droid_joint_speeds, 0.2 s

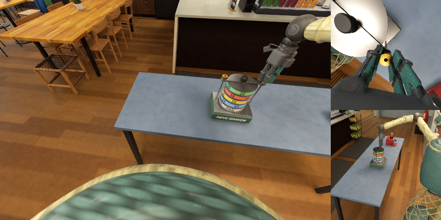R joints 131 47 41 95 117 72 3, 780 -363 272, 0 0 -100, 50 -87 0, 25. Torso joints 657. Base. Camera 125 15 701, 62 13 -77, 21 -98 0

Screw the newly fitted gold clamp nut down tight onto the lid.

[0.19, -0.17, -0.35, 0.00, 0.24, -0.20, 1.89, 1.00, -0.001, 0.000, 0.000, 0.00]
